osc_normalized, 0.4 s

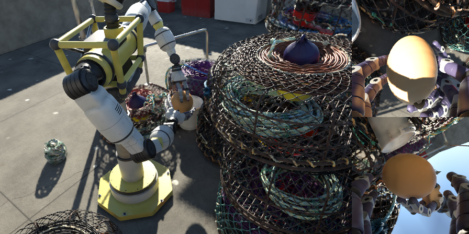R 293 503 465, 4 100 -6, -88 7 46, 202, tips 29 -117 235, 29 115 236, -29 114 236, -29 -114 236. L 295 585 477, 19 -43 -88, 45 -76 47, 122, tips 30 77 235, 29 -70 235, -29 -72 235, -29 80 235. Camera 684 -1370 1676, -18 80 -57, 98 18 -7

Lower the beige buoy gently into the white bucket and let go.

[-0.026, -0.461, 0.019, 0.000, 0.000, 0.000, -1.00, 0.000, 0.000, 0.000, 0.000, -0.001, -0.007, 0.000, 0.005, -0.007, 0.000, 0.000, 0.000, 0.003, 0.233, -0.036, 0.142, 0.017, 0.010, -0.06, 0.000, 0.000, 0.000, 0.000, 0.000, 0.000, 0.000, 0.000, 0.000, 0.000, 0.000, 0.000]
